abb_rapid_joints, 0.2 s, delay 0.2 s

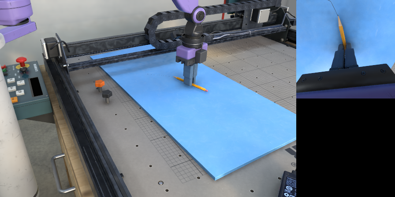R joints -14 -32 72 69 0 38 74, 454 377 23, 0 0 -100, 46 89 0, 7. Camera 598 -427 437, -29 81 -51, 94 33 -1
MoveAbsJ [-14.5,-32.2,72.3,69.4,-0.1,38.3,74.4], vmax, fine, tool0;
g_MoveTo 7.0;

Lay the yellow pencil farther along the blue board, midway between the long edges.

MoveAbsJ [-14.2,-32.5,69.8,70.9,-0.1,39.3,74.4], vmax, fine, tool0;
g_MoveTo 0.0;
